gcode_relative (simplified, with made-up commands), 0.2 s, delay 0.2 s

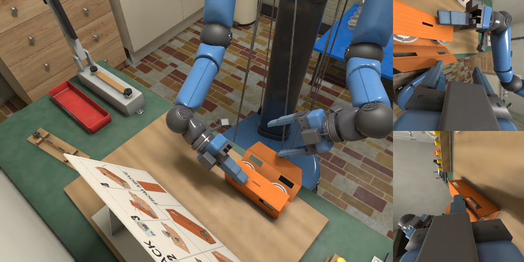R 583 4 902, 26 87 -42, 9 -45 -89, 0. L 465 64 955, 6 -81 -58, -46 -54 71, 75. Camera 955 87 1573, -55 -30 -78, -40 92 -7

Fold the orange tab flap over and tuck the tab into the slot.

T1 G91 G1 X0.1 Y-0.1 Z0.0 A0.0 B0.0 C0.0 S0.5
T2 G91 G1 X-4.9 Y2.3 Z-0.1 A0.0 B2.7 C1.7 S74.6
